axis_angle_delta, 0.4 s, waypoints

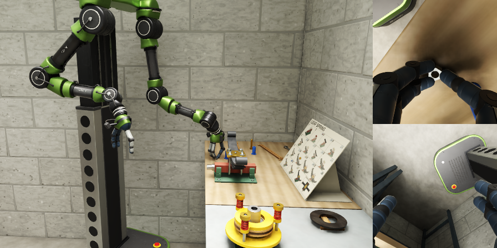R 193 -234 1017, -1 1 -100, -94 35 1, 103, tips 0 -61 145, 12 59 147, -12 59 147. L 483 261 856, -1 -3 -100, 55 84 -3, 6, tips 0 15 144, 12 -9 146, -12 -7 146. Base. Camera 970 -1323 1435, -38 90 -23, 92 39 1

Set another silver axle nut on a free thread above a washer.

right position: 0.0 0.0 0.0; gripper: 10.3; thumb: 0.0 0.0 0.0; index: 0.0 0.0 -0.1; middle: 0.0 0.0 -0.1
left position: -0.2 -0.2 1.3; rotation: -0.61 0.78 0.14 0.5; gripper: 0.0; thumb: 0.0 -1.4 -0.5; index: 0.0 1.0 -0.4; middle: 0.0 1.0 -0.4
base: 0.0 0.0 0.0
